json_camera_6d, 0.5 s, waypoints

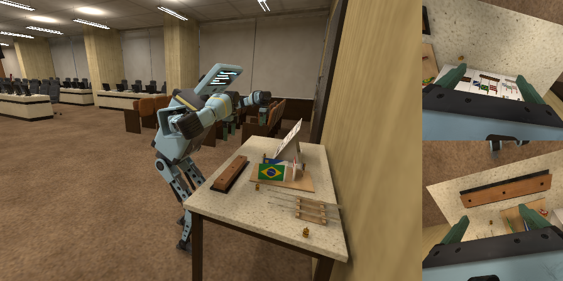R 101 -25 1099, -1 95 31, 43 -27 86, 110. L 403 -138 1558, -1 95 30, 44 -27 86, 110. Base. Camera 568, 2 -95 -31
{"right": {"position": [0.101, -0.025, 1.099], "rotation": [-0.903, -0.140, 0.406, 0.429, -0.273, 0.861], "gripper": 0.110}, "left": {"position": [0.403, -0.138, 1.558], "rotation": [-0.900, -0.139, 0.414, 0.437, -0.270, 0.858], "gripper": 0.110}, "base": [0.000, 0.000, 0.000]}

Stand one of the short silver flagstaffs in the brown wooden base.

{"right": {"position": [0.101, -0.025, 1.099], "rotation": [-0.903, -0.140, 0.406, 0.429, -0.272, 0.861], "gripper": 0.110}, "left": {"position": [0.403, -0.138, 1.558], "rotation": [-0.899, -0.139, 0.414, 0.437, -0.270, 0.858], "gripper": 0.110}, "base": [0.079, 0.031, -0.005]}
